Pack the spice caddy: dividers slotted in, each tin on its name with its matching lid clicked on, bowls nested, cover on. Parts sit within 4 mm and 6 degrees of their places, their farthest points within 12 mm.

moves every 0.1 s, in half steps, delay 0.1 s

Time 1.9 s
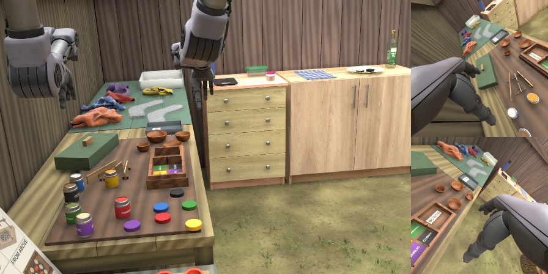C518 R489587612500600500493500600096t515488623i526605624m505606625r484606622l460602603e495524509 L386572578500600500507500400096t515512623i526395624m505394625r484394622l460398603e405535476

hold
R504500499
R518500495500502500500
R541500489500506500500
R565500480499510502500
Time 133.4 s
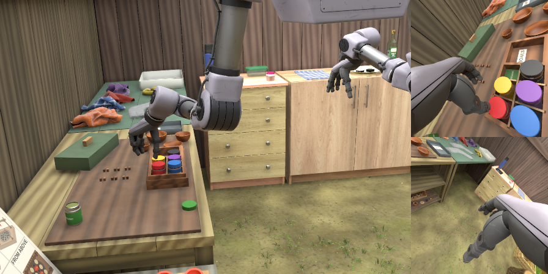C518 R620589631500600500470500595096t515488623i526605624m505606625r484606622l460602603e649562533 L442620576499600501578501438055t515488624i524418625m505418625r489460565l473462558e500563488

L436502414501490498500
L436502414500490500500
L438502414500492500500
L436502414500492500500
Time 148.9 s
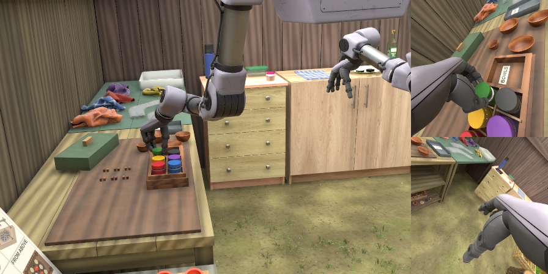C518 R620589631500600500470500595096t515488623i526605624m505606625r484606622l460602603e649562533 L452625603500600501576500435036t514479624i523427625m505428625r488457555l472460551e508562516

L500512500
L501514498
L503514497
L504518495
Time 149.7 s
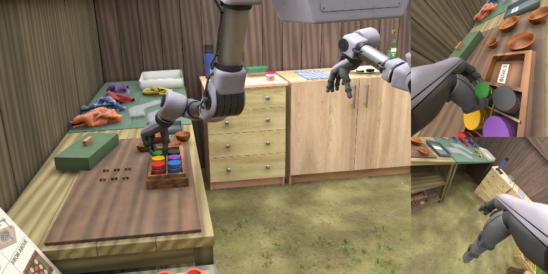C518 R620589631500600500470500595096t515488623i526605624m505606625r484606622l460602603e649562533 L451628603500600502576501435036t514480624i523429625m505429624r488457555l472460551e508562516

L510530488
hold
hold
L504514493498500499500
L501500498
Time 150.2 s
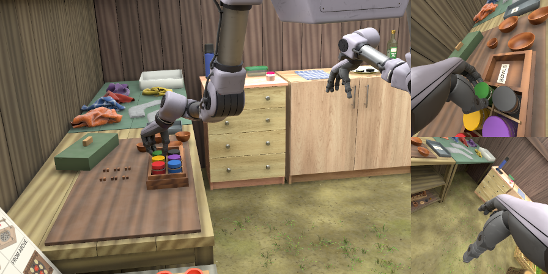C518 R620589631500600500470500595096t515488623i526605624m505606625r484606622l460602603e649562533 L451628603499600502576502435036t514480624i523429625m505430624r488457555l472460551e508562516

L500496500500500500500
L499496502t504467490i499517496m500515495
Lt501488498i500506499m500505498
L499500502t500501500i500500499m500500499
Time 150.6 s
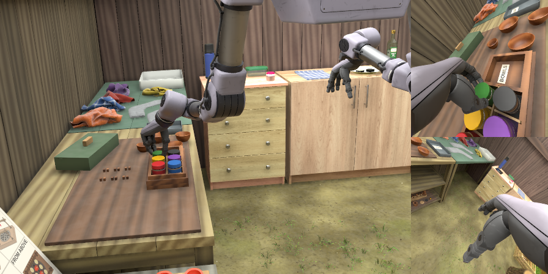C518 R620589631500600500470500595096t515488623i526605624m505606625r484606622l460602603e649562533 L451628603499600502576502435037t514480624i523428625m505429625r488457555l472460551e507562516

Li500499500
Lt500500499m500499500
Li500499500
L500498500t500502500i500497500m500497500
L500486500t501506500i501493500m500493500r500501503l500501502
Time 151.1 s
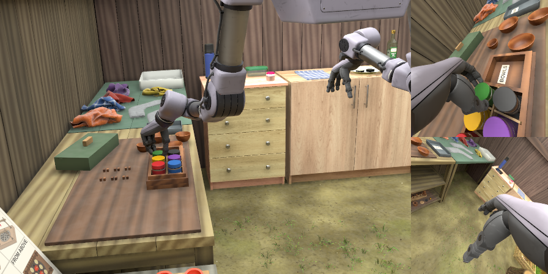C518 R620589631500600500470500595096t515488623i526605624m505606625r484606622l460602603e649562533 L451628603499600502576502435042t513483623i523426625m505426625r488457555l472460551e507562516

L500472500t501506501m500493501r500501505l501502505
L500466500t501503501m500496501r500501505l501502506
L501468498t501499500i500500501r500501505l500502505
L501482498t501498500i500501500r500501505l500501504
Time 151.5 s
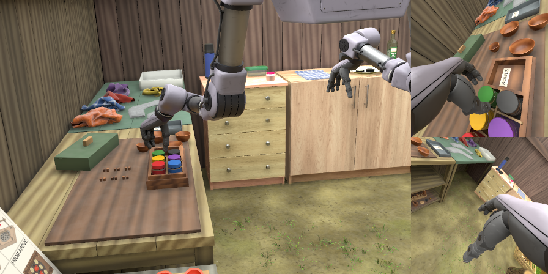C518 R620589631500600500470500595096t515488623i526605624m505606625r484606622l460602603e649562533 L451621604499600502576502435053t515488624i524420625m505420625r488458561l473462557e508563515

Li500501500r500502504
L500500500r500501503
Lt500499500
B501500499
B507502494
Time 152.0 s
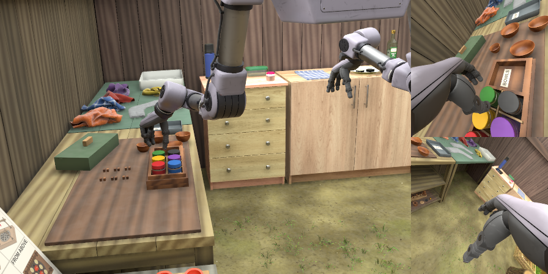C518 R620589631500600500470500595096t515488623i526605624m505606625r484606622l460602603e649562533 L452620603499600502576502435051t515486624i523421625m505420625r489460566l473463559e508563515

B518504486
B531507475
B543509465
B552510457
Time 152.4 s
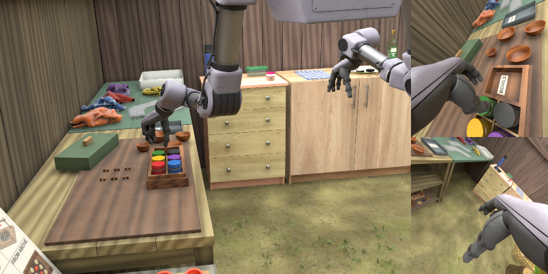C518 R622589636500600500475500597096t515488623i526605624m505606625r484606622l460602603e645562538 L452620617500600502572502431050t515486624i523421625m505420625r489460566l473463559e503563530

B558511452
B562512449
B564512447
B561512449
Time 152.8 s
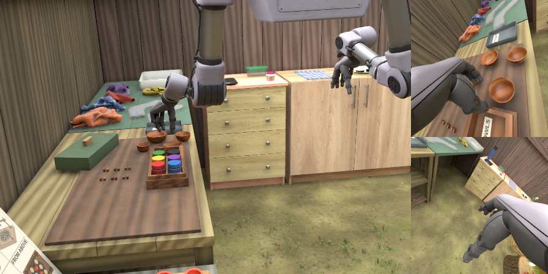C518 R629589651500600500489500599096t515488623i526605624m505606625r484606622l460602603e637562551 L458620657500600502561502421050t515486624i523421625m505420625r489460566l473463559e495563564

B556511454
B549510460
B539508468
B528506476
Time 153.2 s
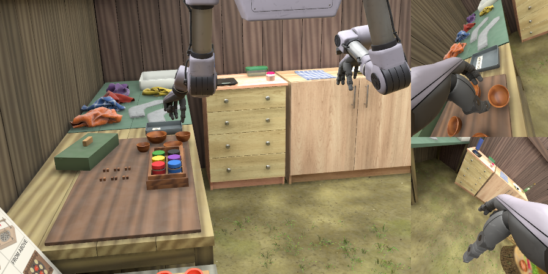C518 R637588664500600500502500600096t515488623i526605624m505606625r484606622l460602603e632562562 L469620693500600502550502414050t515486624i523421625m505420625r489460566l473463559e493563593

B514503487
hold
hold
hold
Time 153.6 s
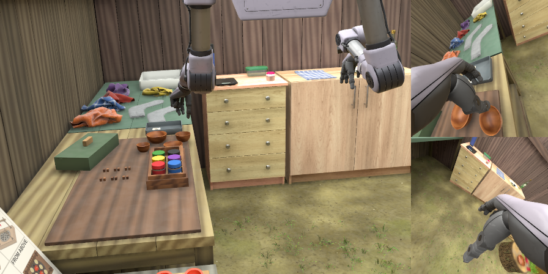C518 R640589666500600500506500600096t515488623i526605624m505606625r484606622l460602603e632562564 L472620700500600502547501412050t515486624i523421625m505420625r489460566l473463559e493563597

hold
hold
hold
L489502495t500502500i500498500m500498500
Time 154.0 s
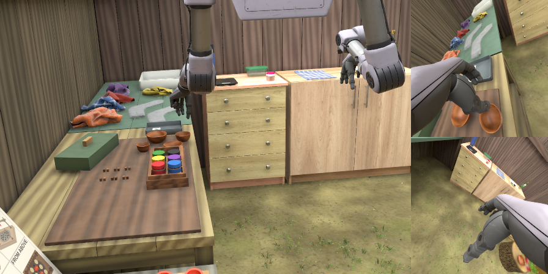C518 R640589666500600500505500600096t515488623i526605624m505606625r484606622l460602603e632562564 L472620700500600502547502412050t515486624i523421625m505420625r489460566l473463559e493563597

L474504490500498500500t500505500i501495500m500495500
L449508480498494499500t500509500i501492500m500492500
L430510475498492499500t500511500i501490500m500490500
L418512469498492499500t500511500i501489500m500489500
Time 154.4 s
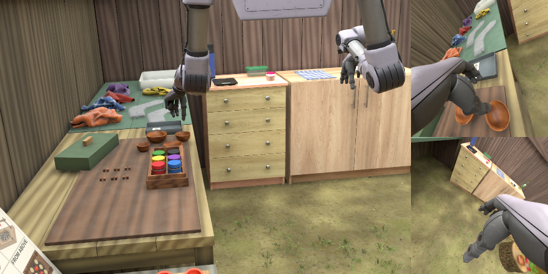C518 R640589666500600500505500600096t515488623i526605624m505606625r484606622l460602603e632562564 L462622697500600501551501414067t515494624i524413625m505412626r489460566l473463559e486563595

L414512466500492500500t500511500i501489500m500489500
L416512466499492502500t500511500i501492501m500489500
L424514469498494501500t500510499i501493500m500490500
L448518480498496499500i501494499
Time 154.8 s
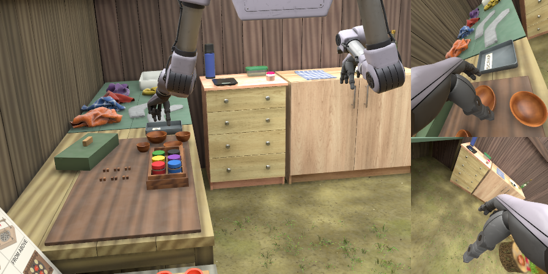C518 R640589666500600500505500600096t515488623i526605624m505606625r484606622l460602603e632562564 L445625690500600500555500417094t515508624i525400626m505398626r489460566l473463559e474561591

L476518491t500503499
L494514498500498500500
L498506499
hold
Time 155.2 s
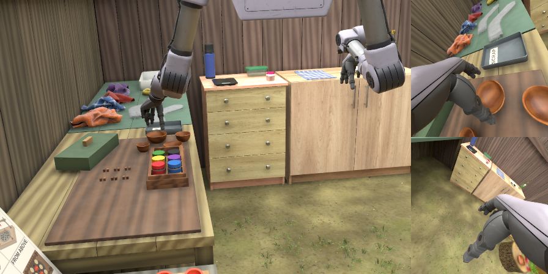C518 R640589666500600500505500600096t515488623i526605624m505606625r484606622l460602603e632562564 L441627689501600500556500417096t515511623i526396625m505395626r489460566l473463559e472561591

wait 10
L500502500
L500510500
L500520500
L501530498
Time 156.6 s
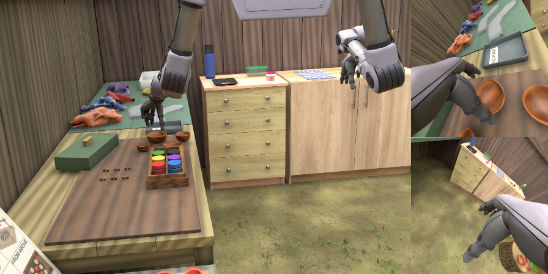C518 R640589666500600500505500600096t515488623i526605624m505606625r484606622l460602603e632562564 L441629689500600500556500417096t515511623i526396625m505395626r489460566l473463559e473561592

L501536498
L500532500
L500522500t500494502i500504501m500501500
L500512500501500502500t500490502i499508501m500504500
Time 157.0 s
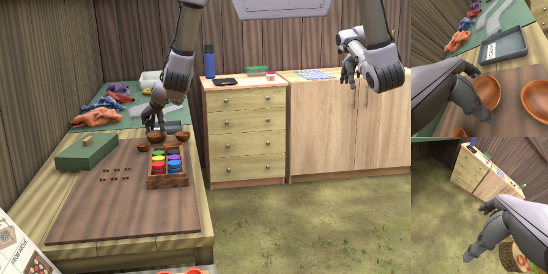C518 R640589666500600500505500600096t515488623i526605624m505606625r484606622l460602603e632562564 L441636689500600500556500417096t515511623i526396625m505395626r489460566l473463559e474561594

L500508500t500488501i499510501m500508500
Lt500489500i499510500m500510500
Lt500504500i500499500m500511500
Lt501494501i500503501m500502500
